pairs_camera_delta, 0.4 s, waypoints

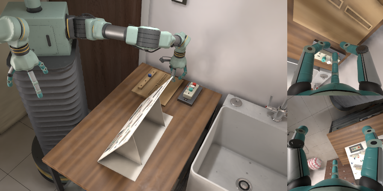R -442 -51 990, -6 71 70, 99 -5 13, 142, tips 0 -82 147, 71 41 147, -71 41 147. L 183 -103 1424, -4 73 68, -49 -61 62, 29, tips 0 23 147, 20 -12 147, -19 -11 146. Base. Camera 1853, 6 -72 -70

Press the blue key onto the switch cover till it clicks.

R: position x=+1 y=+0 z=+0 rotation rx=-0.1 ry=+0.0 rz=+0.0 | L: position x=-137 y=-48 z=+63 rotation rx=+0.8 ry=-0.9 rz=+0.6 grip=+1 thumb thumb_x=+0 thumb_y=+1 thumb_z=+0 index index_x=+0 index_y=+0 index_z=+0 middle middle_x=+0 middle_y=+0 middle_z=+0
